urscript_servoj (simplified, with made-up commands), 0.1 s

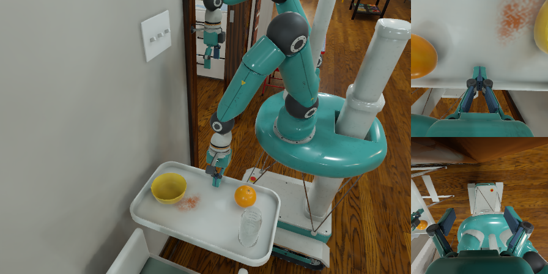R joints -43 38 76 -15 80 47, 433 75 997, 0 0 -100, 0 -100 0, 96. L joints 45 13 134 -58 23 97, 269 461 750, 0 14 -99, 100 0 0, 0. Torso joints 443. Camera 94 1013 1415, 28 -72 -63, -93 -37 0
right: servoj([-0.7505, 0.6628, 1.3259, -0.2567, 1.4023, 0.8258])
right: rq_move(0)
left: servoj([0.7906, 0.2336, 2.3312, -1.0149, 0.4008, 1.6944])
left: rq_move(255)
set_torso([0.443])

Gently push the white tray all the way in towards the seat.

right: servoj([-0.7512, 0.6679, 1.3192, -0.2568, 1.4057, 0.8261])
left: servoj([0.8004, 0.2648, 2.3287, -1.0783, 0.3817, 1.7540])
